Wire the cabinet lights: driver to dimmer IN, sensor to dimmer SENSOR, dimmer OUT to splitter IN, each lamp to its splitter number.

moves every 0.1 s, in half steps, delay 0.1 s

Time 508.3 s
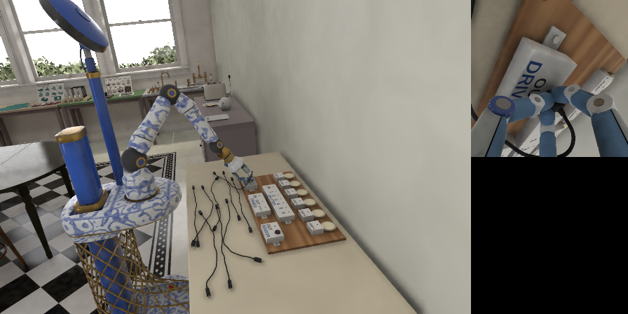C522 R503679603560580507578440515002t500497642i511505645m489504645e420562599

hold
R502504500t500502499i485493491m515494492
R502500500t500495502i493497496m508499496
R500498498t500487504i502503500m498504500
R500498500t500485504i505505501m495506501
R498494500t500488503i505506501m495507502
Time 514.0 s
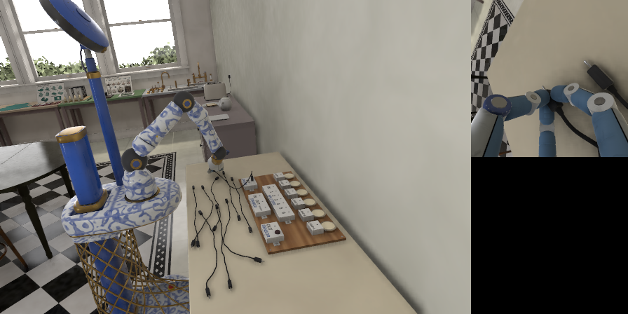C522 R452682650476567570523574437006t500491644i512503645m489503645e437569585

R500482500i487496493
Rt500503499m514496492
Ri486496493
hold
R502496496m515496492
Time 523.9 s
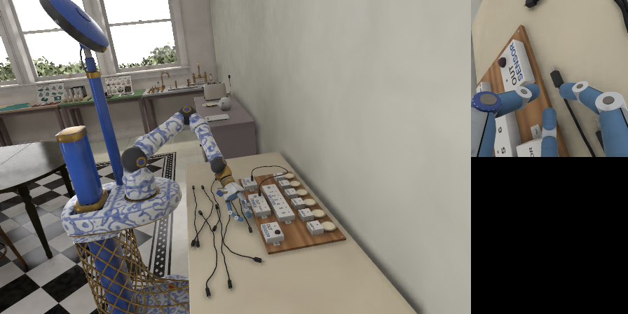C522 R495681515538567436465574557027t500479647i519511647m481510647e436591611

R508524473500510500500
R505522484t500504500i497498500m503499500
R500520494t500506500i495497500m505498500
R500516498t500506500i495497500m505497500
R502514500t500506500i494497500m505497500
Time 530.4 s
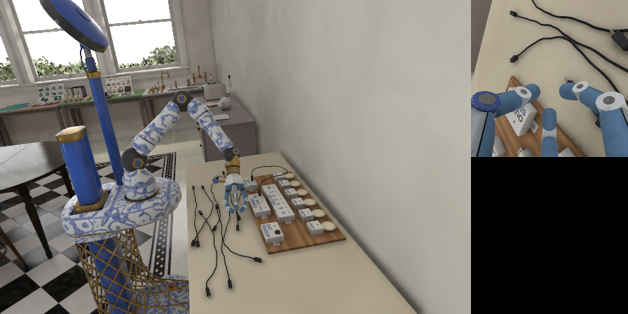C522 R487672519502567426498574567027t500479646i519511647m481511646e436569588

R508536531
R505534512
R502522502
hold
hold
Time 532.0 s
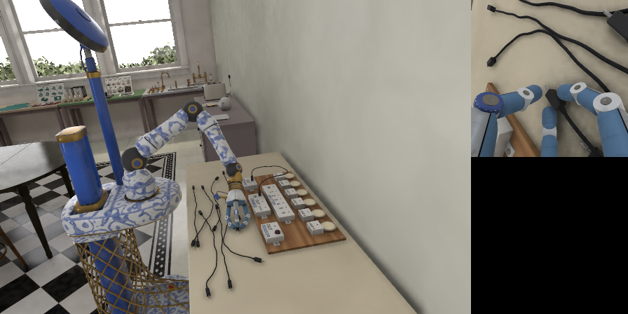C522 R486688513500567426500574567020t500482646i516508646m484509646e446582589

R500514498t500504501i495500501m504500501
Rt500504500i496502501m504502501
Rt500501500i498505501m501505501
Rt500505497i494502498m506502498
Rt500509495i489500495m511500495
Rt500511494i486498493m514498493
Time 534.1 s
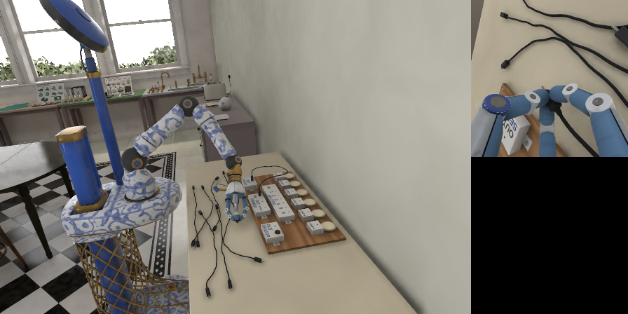C522 R486678514499567426501574567006t500491644i511503645m488503645e442575587

R512422521526524480500
R516422523538538469500
R520424522545544463500
R522426526547546461500m515496492
R526428530547546461500i485496492
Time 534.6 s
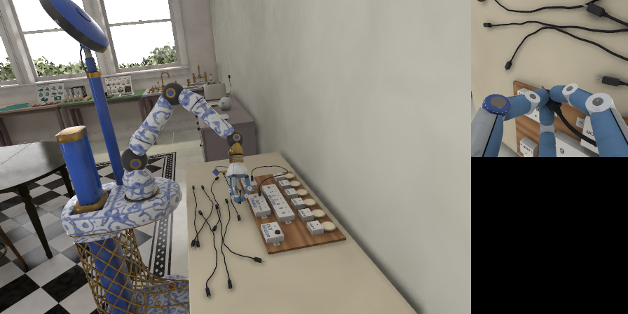C522 R491658520500586449538548579006t500490645i511503645m488503645e430557573

R530432532547546461500
R533438535549546460500
R537444537549548460500t500503499
R543450537547546459500m515497492
R551462536547546459500e477490482
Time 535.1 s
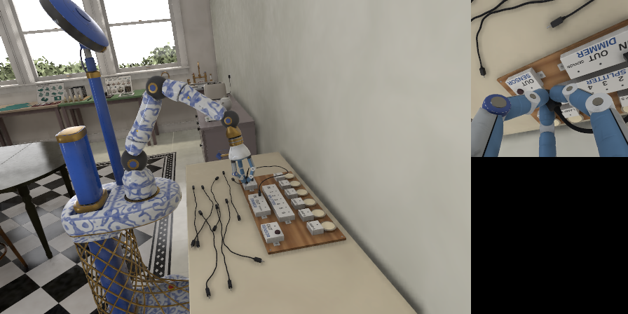C522 R500642531520597485578494563006t500490645i511502645m488503645e418548561

R554492528549546460500e495498482
R555528520549544462500i485497492
R543570509541538467500t500502499
R526602502530528474500
R512612497517518483500
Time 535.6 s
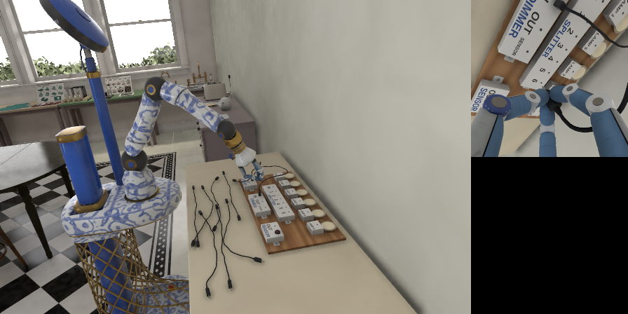C522 R514648538548587509585451520006t500490645i511503645m488504645e419548555

R504608494
R500592498
R500570500
R498540500
hold
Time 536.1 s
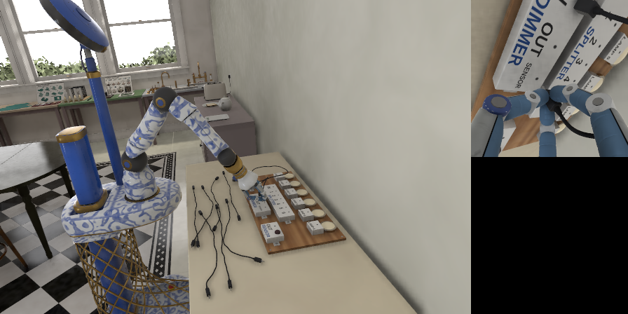C522 R515671537553584510583446513006t500490645i511503645m488503645e429556540

hold
hold
R504510498502500504500i484497491
R506518498501500508500
R506516498499500508500
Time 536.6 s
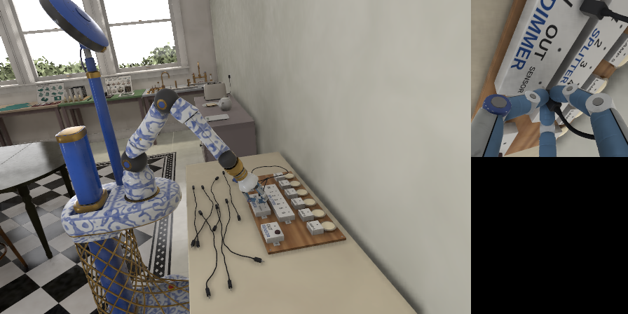C522 R515673537551585511584447513006t500490645i511503645m488503645e431558539

R504512496
R500512498
R500512498
R500508500
hold
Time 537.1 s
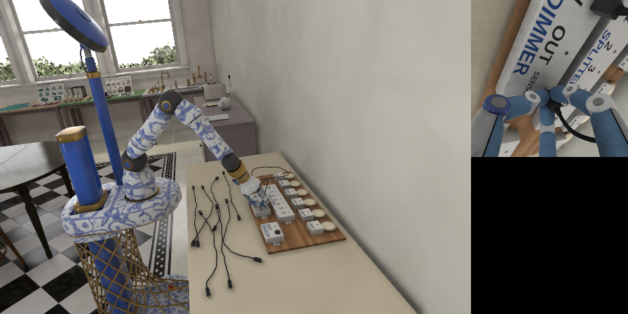C522 R516676537549586511585450513006t500490645i511503645m488504645e434560541

R500502500
hold
R500502500t500503499i482496490m518495490
R500504500t500504498i480495488m520494488
R498508500
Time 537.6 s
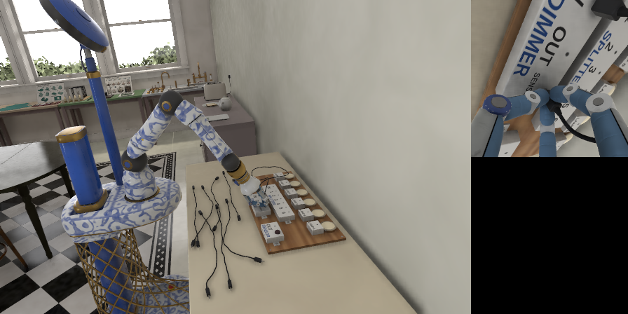C522 R516677537549586510585450513006t500491645i511503645m488504645e434560540

R498512500
R500514500i481495489m519494489
R500516500
R500516500t500502499
R498512500
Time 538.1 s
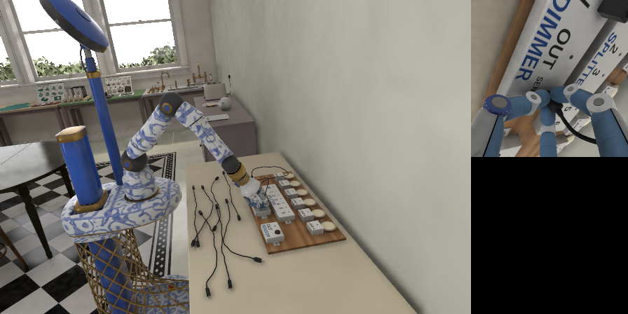C522 R516678537550586510585449513005t500492644i511504645m489504645e435562538

Rm519493488
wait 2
R500506500t500501500i490497495m510496495
R500500500t500499500i499500500m500500501
R500498500i501500500m499500500
Rt500498500i501501500m499501500
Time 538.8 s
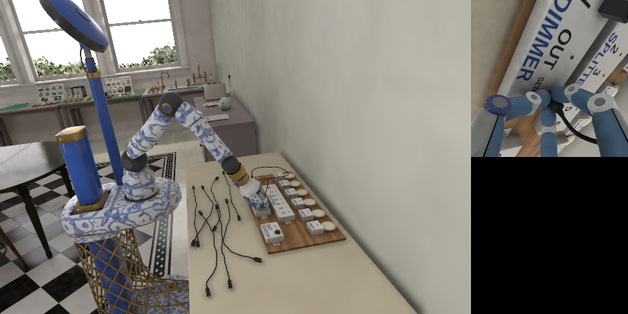C522 R516678537550586510585449513006t500492644i512504645m488505645e435561538

R500494500t500497500i501501499m499501499
R498486500t500497500i502501499m499501499
R494476500i502501500m499501500
R488464499t500498500i502502500m498501500
R472444496t500493501i503503501m496503501
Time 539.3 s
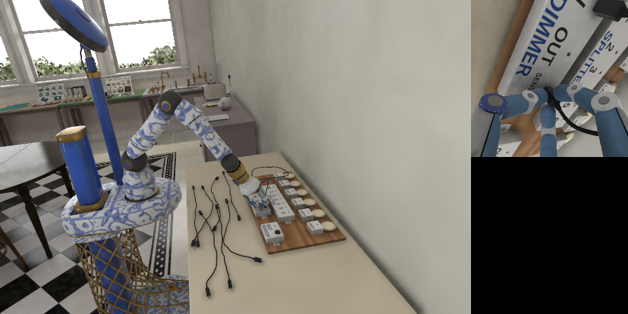C522 R515676537549586510585450513012t500488644i515506645m486506645e433560540

R458428501t500492502i503504501m497503501
R446416520501504510500m498503501
R444414548504508522500t500496502m498502501
R458434583509516543500i501501501
R474464606510524559500
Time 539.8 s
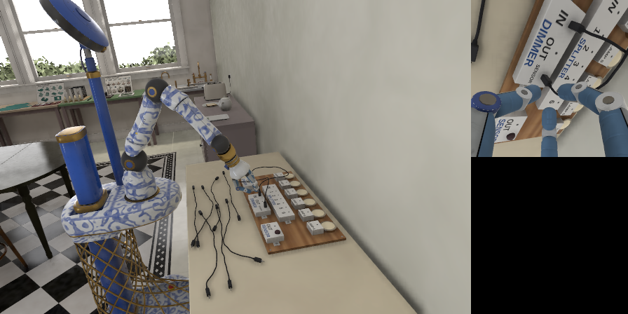C522 R504657541544589511589455510024t500480646i518510646m482510646e419548553

R491490618509528567500
R499506624509528567500
R503512623511528567500
R503516625511528567500
R502518627511526565500e595608539
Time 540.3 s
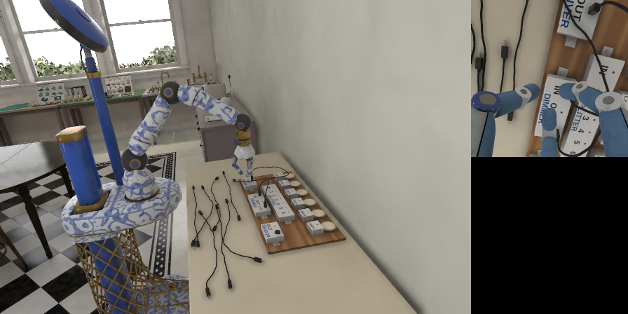C522 R499653571492598516598511484026t500479647i519510647m481510646e431558571

R500524628513526565500e594624529
R497536624513528565500e589640517
R493548614513526563500
R489562593512520549500
R487570567510514531500
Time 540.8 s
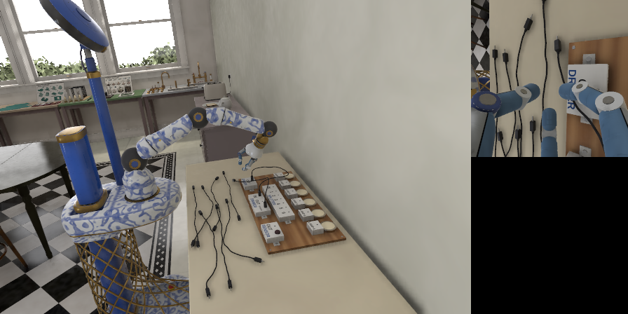C522 R498660604445577532569564466026t500479647i519510647m481510646e454591578

R487566545
R490554525
R495532512
hold
R500502500500500502500
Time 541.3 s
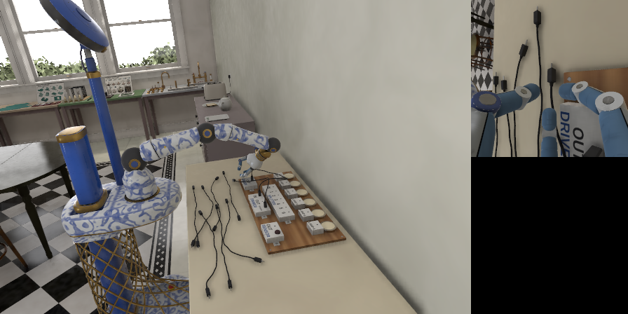C522 R495674614437567538558574465026t500479647i519510647m481510646e459606580

hold
hold
hold
hold
hold
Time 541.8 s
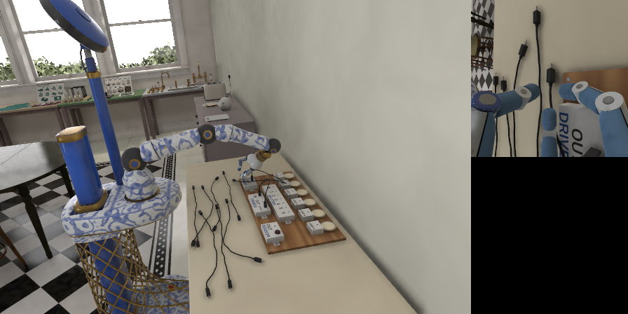C522 R495674614436567538557574465026t500479647i519510647m481510646e459607580

R483508507496522494500
R463516513491542489500
R451518514487554487500
R455520513485562487500e438390523
R455522513483564487500
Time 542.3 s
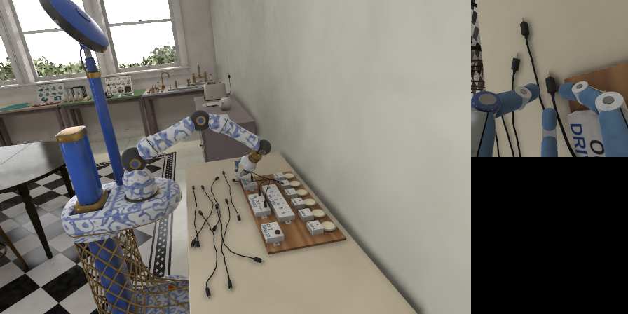C522 R489677617451572549550569448026t500479647i519510647m481510646e452588583

R457526513485560489500
R467528510489542491500
R481528507492522495500t500503500i497499500m502499501
R492522503t500505500i495498500m504498501
R496516502t500505500i495498500m504498500
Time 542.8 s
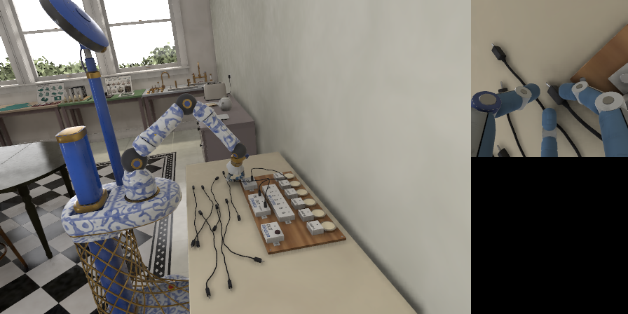C522 R481684621481581555527558423026t500479647i518510647m482510646e440572587

R498512500500500500500t500505500i495497500m505497500
R500510500t500505500i495498500m505497500
R500508500t500505500i495500500m505497500
Rt500505500i499503500m501500499
Rt500502499i495502499m505498498
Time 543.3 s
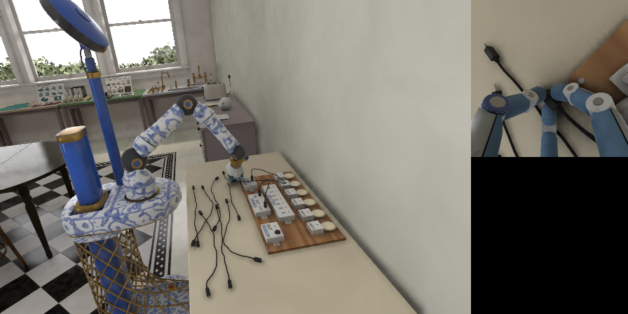C522 R481687621482582555526558423011t500487647i513503647m487507648e440573587

Rt500505496i490499495m510495494
Rt500509494i485496492m515492491
Rt500509495i485496492m515492491
Rm515493492
Ri486497493
